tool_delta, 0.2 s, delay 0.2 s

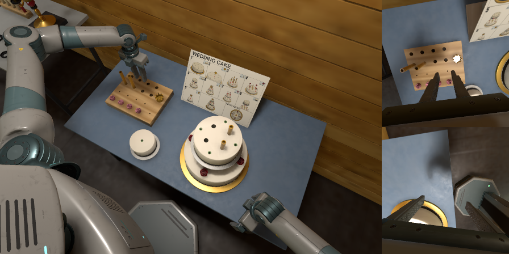R 182 964 94, -10 99 10, -69 0 -72, 128. L -282 891 724, 0 100 -1, 88 -1 -48, 36. Base. Camera 1116, -3 90 44, 100 3 0

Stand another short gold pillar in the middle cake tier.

R500500500 L519398538501501500500 B500500500
